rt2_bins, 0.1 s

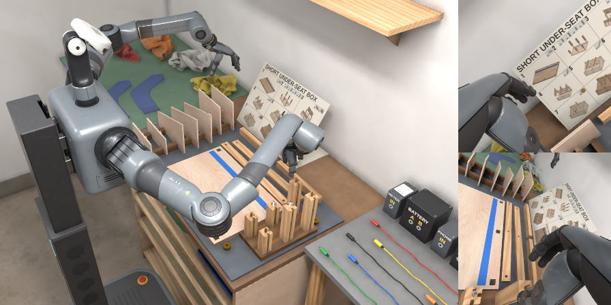R 557 -344 264, 0 1 -100, 48 88 1, 48, tips 17 14 124, 26 78 125, 6 79 125, -13 41 67. L 692 267 289, 0 0 -100, -100 8 0, 96, tips 17 13 122, 29 -106 123, 6 -107 125, -18 -107 121. Base. Camera -203 -1165 1196, 42 66 -62, 84 -54 1

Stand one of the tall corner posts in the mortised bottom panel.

0 134 127 121 129 128 153 138 128 129 128 128 127 128 128 127 128 128 128 128 128 128 128 128 128 128 0 128 128 128 128 128 128 128 128 128 128 128 128 128 128 128
